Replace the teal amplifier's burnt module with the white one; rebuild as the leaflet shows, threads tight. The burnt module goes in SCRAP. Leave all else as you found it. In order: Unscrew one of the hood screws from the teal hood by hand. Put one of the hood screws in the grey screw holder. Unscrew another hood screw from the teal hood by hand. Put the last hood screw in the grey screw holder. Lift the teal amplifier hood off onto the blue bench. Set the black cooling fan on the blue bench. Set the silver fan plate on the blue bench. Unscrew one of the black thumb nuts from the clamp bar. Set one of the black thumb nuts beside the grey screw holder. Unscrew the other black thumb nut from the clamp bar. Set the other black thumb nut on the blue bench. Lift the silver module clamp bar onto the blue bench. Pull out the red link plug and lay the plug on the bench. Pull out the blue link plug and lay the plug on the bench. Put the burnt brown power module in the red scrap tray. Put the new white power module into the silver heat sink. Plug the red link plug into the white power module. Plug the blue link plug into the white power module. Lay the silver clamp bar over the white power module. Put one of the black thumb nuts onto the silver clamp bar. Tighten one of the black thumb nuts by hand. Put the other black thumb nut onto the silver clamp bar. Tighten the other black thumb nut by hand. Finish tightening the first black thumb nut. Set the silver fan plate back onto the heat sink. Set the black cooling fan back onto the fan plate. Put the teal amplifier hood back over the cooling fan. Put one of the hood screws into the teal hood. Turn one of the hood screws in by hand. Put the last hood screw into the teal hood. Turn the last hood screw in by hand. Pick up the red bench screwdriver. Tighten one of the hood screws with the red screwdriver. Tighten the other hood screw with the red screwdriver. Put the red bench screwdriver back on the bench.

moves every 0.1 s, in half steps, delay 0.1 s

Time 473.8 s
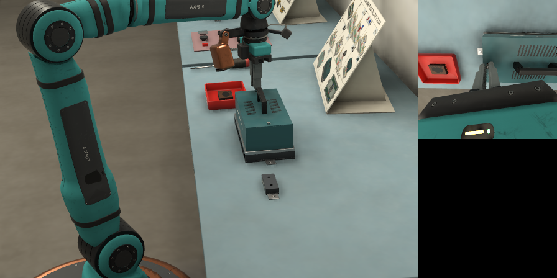C526 R521673675500600500531500405007

hold
R498502499
R499504497
R499508497
R499508497
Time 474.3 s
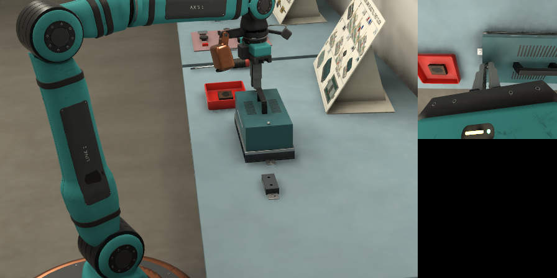C526 R521673675500600500531500405007

R498508499
R498508499
hold
hold
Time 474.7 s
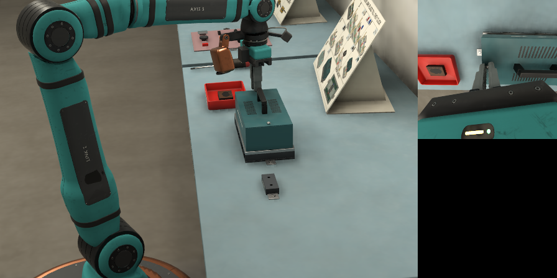C526 R521675675500600500531500405007

R498498499
hold
hold
hold
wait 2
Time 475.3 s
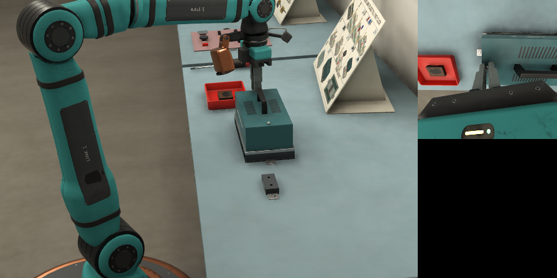C526 R521675675500600500531500405007

R498498499501546498500
R498498499499592497500
R498498499501628498500
R498498499500636500500
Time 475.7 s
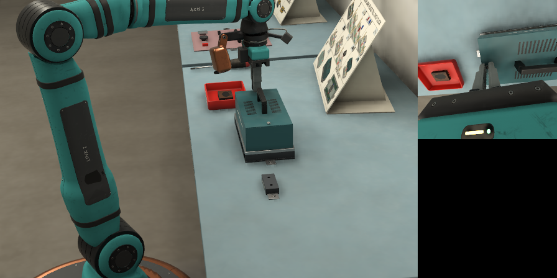C526 R521675675501600500510500400007

R498498499502636501500
R498498499502636501500
R498498499503636499500
R498498499503636499500
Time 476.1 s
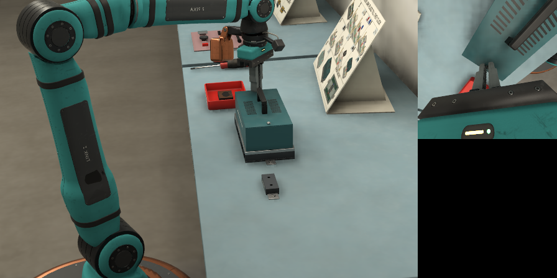C526 R521675675500600499434500424007

R498498499501638498500
R498498499501638498500
R498498499501638498500
R498498499501636498500
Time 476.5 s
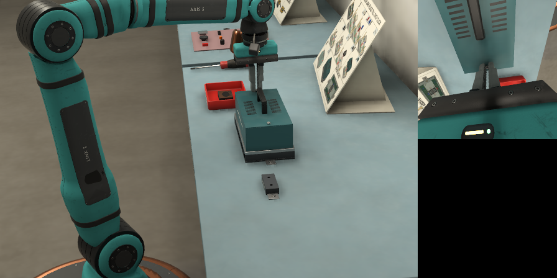C526 R521675675500600500400500497007

R498498499501636498500
R498498499501636498500
R498498499501638498500
R498498499501638498500
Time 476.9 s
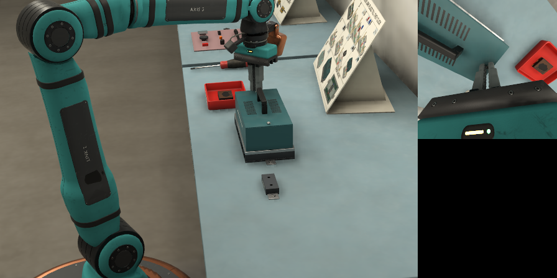C526 R521675675500600500429500571007

R498498499501638498500
R498498499501638498500
R498498499500638500500
R498498499500636500500
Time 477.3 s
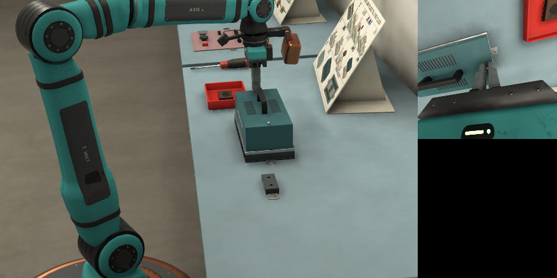C526 R521675675501600500505500600007

R498498499500636500500
R498498499500636500500
R498498499500638500500
R498498499500638500500
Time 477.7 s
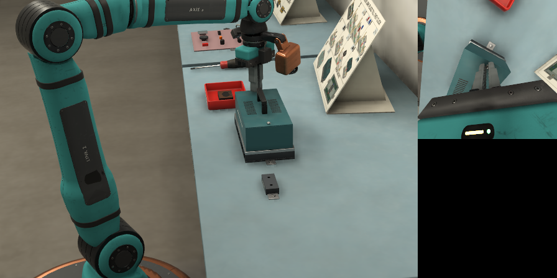C526 R521675675501600500576499565007

R498498499500638500500
R498498499500638500500
R498498499502638501500
R498498499502630501500
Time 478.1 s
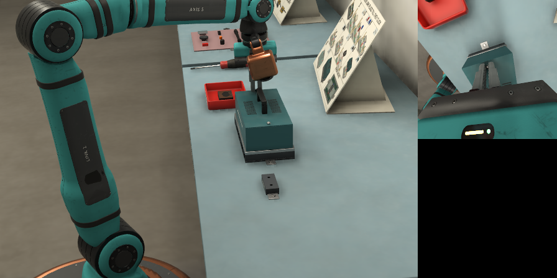C526 R521675675501600500599499488007

R498498499502592501500
hold
hold
hold
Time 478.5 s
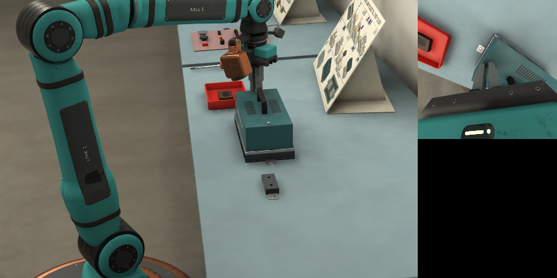C526 R521675675501600500575499433007

R498498499500502500500
hold
hold
hold
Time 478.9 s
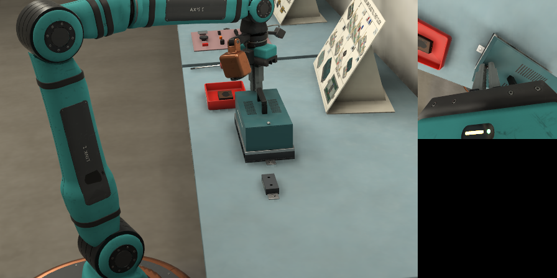C526 R521675675500600500574499432007

R498498499500500500510
hold
hold
hold
R498498499500492500500
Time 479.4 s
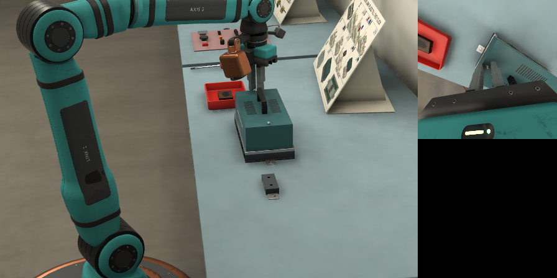C526 R521675675500600499574499432017

R498498499500454500500
R498498499500410500500
R499498497500376500500
R499498497500364500500
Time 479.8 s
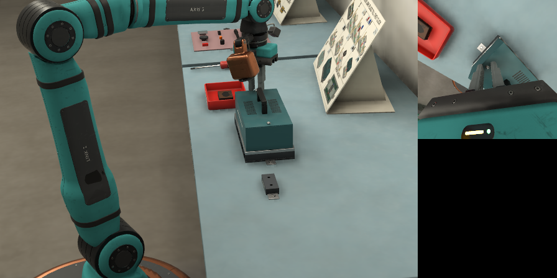C526 R521675675500600500591500459017

R498498499500362500500
R498498499500362500500
R498498499500362500500
R498496499500362500500
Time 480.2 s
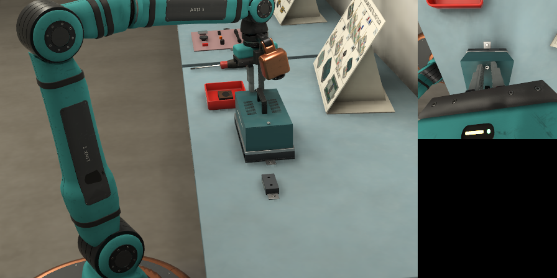C526 R521675675500600500592500539017

R498496499500362500500
R498498499500364500500
R498498499500364500500
R498498499500364500500
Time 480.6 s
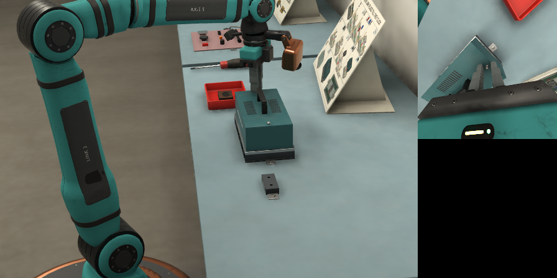C526 R521675675500600500534500594017

R498498499500362500500
R499498497500362500500
R499498497500362500500
R499498497500362500500
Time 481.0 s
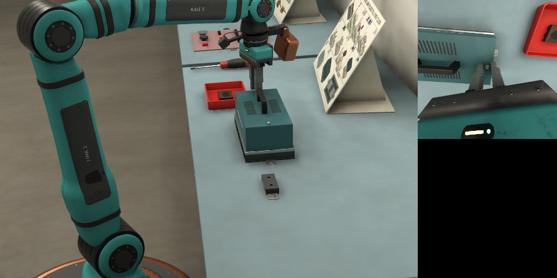C526 R521675675500600499454501589017

R498498499500362500500
R498498499500362500500
R498498499500362500500
R498498499499364502500
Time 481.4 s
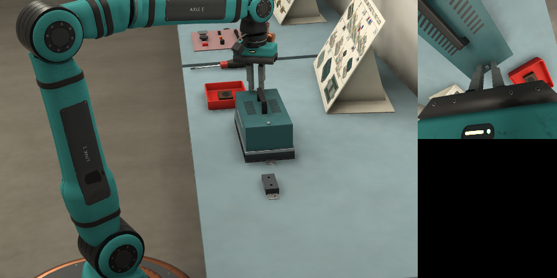C526 R521675675501600499403501526017

R498498499499364502500
R498498499499364502500
R499498497499362502500
R499498497500362500500
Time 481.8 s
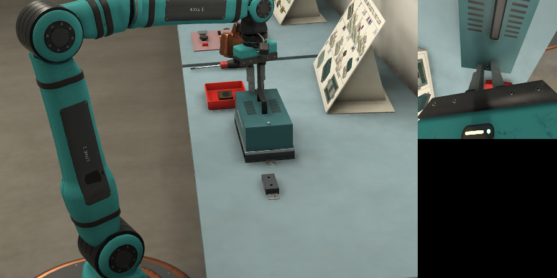C526 R521675675501600500415500447017

R500498500500362500500
R498498499500362500500
R498498499497362501500
R498498499497370501500
